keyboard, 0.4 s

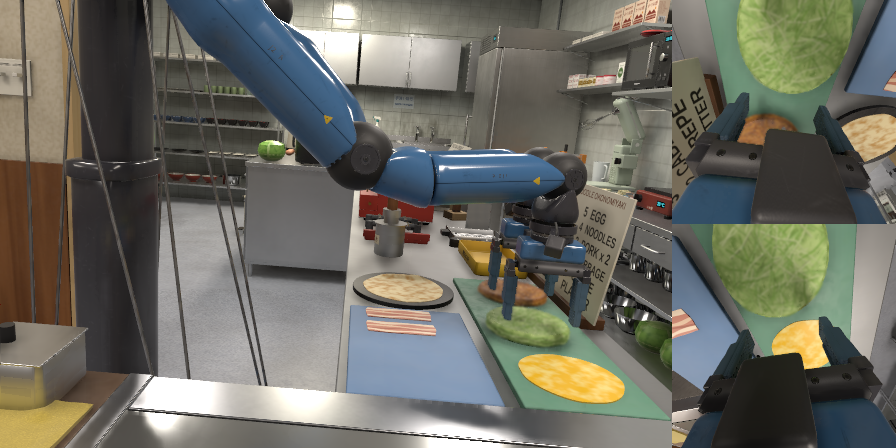R 353 298 812, 1 100 -1, 99 -1 -15, 94. L 373 299 964, -1 100 0, -99 -1 12, 94. Base. Camera 373, 1 21 98, 100 -7 0

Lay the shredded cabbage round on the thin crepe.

R> d1 f6 w2 q1 L> d2 f5 s2 e1
